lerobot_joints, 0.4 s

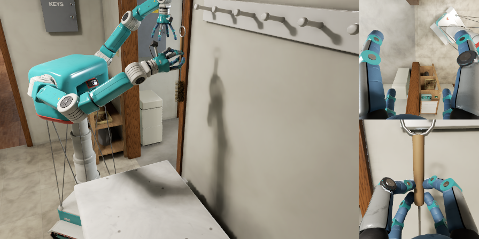R joints 78 44 -33 68 -65 22 -82, 688 -141 636, 64 72 26, 65 -33 -68, 18, tips 0 -15 121, 15 0 121, 0 16 121, -16 0 121. L joints 143 49 -122 44 -39 116 -71, 458 283 634, 0 0 -100, 0 -100 0, 126, tips 0 73 123, 73 0 123, 0 -73 123, -73 0 123. Torso joints 552. Camera 982 -1176 883, -24 86 -46, 96 29 5
{"right_j1.pos": 78.2, "right_j2.pos": 44.0, "right_j3.pos": -33.5, "right_j4.pos": 68.1, "right_j5.pos": -64.6, "right_j6.pos": 21.5, "right_j7.pos": -82.1, "right_grip.pos": 14, "right_thumb_x.pos": 0.0, "right_thumb_y.pos": -14.9, "right_thumb_z.pos": 120.7, "right_index_x.pos": 15.3, "right_index_y.pos": 0.0, "right_index_z.pos": 121.4, "right_middle_x.pos": 0.0, "right_middle_y.pos": 16.1, "right_middle_z.pos": 121.1, "right_ring_x.pos": -15.9, "right_ring_y.pos": 0.0, "right_ring_z.pos": 121.0, "left_j1.pos": 142.9, "left_j2.pos": 48.5, "left_j3.pos": -121.5, "left_j4.pos": 44.4, "left_j5.pos": -39.4, "left_j6.pos": 116.5, "left_j7.pos": -71.4, "left_grip.pos": 100, "left_thumb_x.pos": 0.0, "left_thumb_y.pos": 72.7, "left_thumb_z.pos": 123.1, "left_index_x.pos": 72.8, "left_index_y.pos": 0.0, "left_index_z.pos": 123.1, "left_middle_x.pos": 0.0, "left_middle_y.pos": -72.8, "left_middle_z.pos": 123.1, "left_ring_x.pos": -72.8, "left_ring_y.pos": 0.0, "left_ring_z.pos": 123.1, "t1.pos": 552.0}

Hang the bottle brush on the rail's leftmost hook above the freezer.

{"right_j1.pos": 77.3, "right_j2.pos": 43.6, "right_j3.pos": -33.1, "right_j4.pos": 68.4, "right_j5.pos": -64.9, "right_j6.pos": 21.3, "right_j7.pos": -82.5, "right_grip.pos": 2, "right_thumb_x.pos": 1.0, "right_thumb_y.pos": 5.1, "right_thumb_z.pos": 107.7, "right_index_x.pos": -16.7, "right_index_y.pos": -1.0, "right_index_z.pos": 93.4, "right_middle_x.pos": 4.0, "right_middle_y.pos": -5.9, "right_middle_z.pos": 108.1, "right_ring_x.pos": 4.1, "right_ring_y.pos": -2.0, "right_ring_z.pos": 110.0, "left_j1.pos": 142.5, "left_j2.pos": 49.5, "left_j3.pos": -120.7, "left_j4.pos": 46.3, "left_j5.pos": -40.0, "left_j6.pos": 115.6, "left_j7.pos": -70.6, "left_grip.pos": 100, "left_thumb_x.pos": 0.0, "left_thumb_y.pos": 72.7, "left_thumb_z.pos": 123.1, "left_index_x.pos": 72.8, "left_index_y.pos": 0.0, "left_index_z.pos": 123.1, "left_middle_x.pos": 0.0, "left_middle_y.pos": -72.8, "left_middle_z.pos": 123.1, "left_ring_x.pos": -72.8, "left_ring_y.pos": 0.0, "left_ring_z.pos": 123.1, "t1.pos": 596.8}
